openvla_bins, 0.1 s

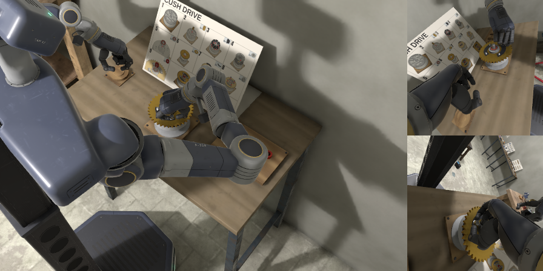R -98 -57 1397, -3 38 93, -99 9 -7, 7, tips 18 32 106, 18 64 108, 6 43 74, -10 40 65, -21 39 59. L -285 -215 1442, 4 75 66, -99 9 -5, 6, tips 18 -31 106, 18 -62 108, 6 -43 74, -10 -40 66, -21 -39 60. Base. Camera 1226, 0 -56 -83

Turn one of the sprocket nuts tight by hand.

121 128 128 128 128 128 18 128 128 128 128 128 128 128 128 128 128 128 128 128 128 128 128 127 129 128 128 128 17 128 128 128 128 128 128 128 128 128 128 128 128 128 128 128 128 128 128
